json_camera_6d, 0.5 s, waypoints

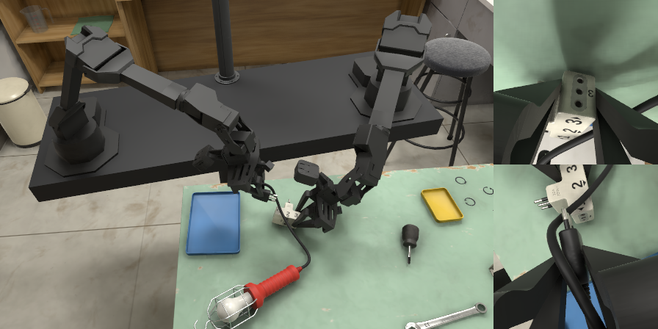R 29 61 864, 33 71 62, -19 70 -69, 13. L 116 130 890, -64 52 57, -15 64 -76, 24. Camera 760, -4 -69 -72
{"right": {"position": [0.029, 0.061, 0.864], "rotation": [0.926, -0.111, -0.360, -0.186, 0.697, -0.693], "gripper": 0.013}, "left": {"position": [0.116, 0.130, 0.890], "rotation": [0.753, 0.571, 0.327, -0.154, 0.637, -0.756], "gripper": 0.024}}

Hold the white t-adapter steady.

{"right": {"position": [0.021, 0.086, 0.882], "rotation": [0.926, -0.096, -0.366, -0.200, 0.696, -0.690], "gripper": 0.003}, "left": {"position": [0.116, 0.130, 0.890], "rotation": [0.754, 0.572, 0.323, -0.167, 0.642, -0.748], "gripper": 0.021}}
